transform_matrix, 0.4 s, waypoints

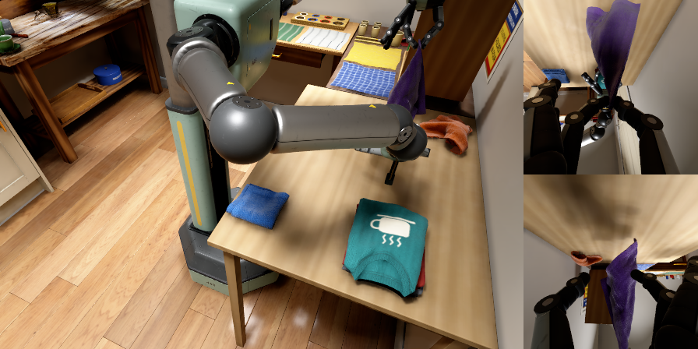R 569 -82 966, 6 77 -64, -100 2 -7, 60, tips 0 -40 145, 23 103 129, 0 38 147, -23 103 129. L 538 98 1177, 15 -55 -82, 99 5 15, 0, tips 0 10 146, 23 -78 145, 0 -7 148, -23 -86 142. Base. Camera 485 -833 1508, -27 66 -70, 92 39 1
right matrix: 0.034 -0.998 0.060 0.569 -0.642 0.024 0.766 -0.082 -0.766 -0.065 -0.640 0.966; gripper: 0.060; thumb: 0.000 -0.040 0.145; index: 0.023 0.103 0.129; middle: 0.000 0.038 0.147; ring: -0.023 0.103 0.129
left matrix: 0.046 0.988 0.150 0.538 0.831 0.046 -0.554 0.098 -0.554 0.150 -0.819 1.177; gripper: 0.000; thumb: 0.000 0.010 0.146; index: 0.023 -0.078 0.145; middle: 0.000 -0.007 0.148; ring: -0.023 -0.086 0.142
base: 0.000 0.000 0.000

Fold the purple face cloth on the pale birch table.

left matrix: 0.033 0.988 0.152 0.538 0.831 0.057 -0.554 0.098 -0.556 0.144 -0.819 1.177; thumb: 0.000 -0.017 0.132; middle: 0.000 0.029 0.123
